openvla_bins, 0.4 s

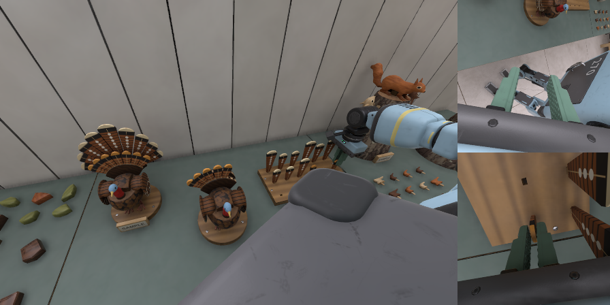R 453 36 728, 0 75 66, -26 -64 72, 10. L -355 168 69, 54 23 81, 84 -20 -50, 37. Base. Head -40 42. Camera 582, 0 -75 -66

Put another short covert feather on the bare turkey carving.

128 126 126 128 128 128 1 128 128 128 128 128 128 87 128 128 128 128 128
